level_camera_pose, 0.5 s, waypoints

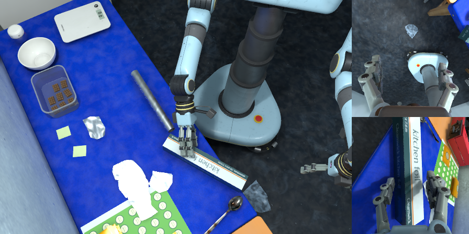R 46 1020 331, 14 64 -75, -38 -67 -64, 66. L 436 895 206, 1 100 4, -97 0 23, 104. Camera 1070, -1 91 41, 100 1 0
R512755333514564425462433436066 L609724302501600504403500523104

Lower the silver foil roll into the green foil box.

R513753336503535406479408466066
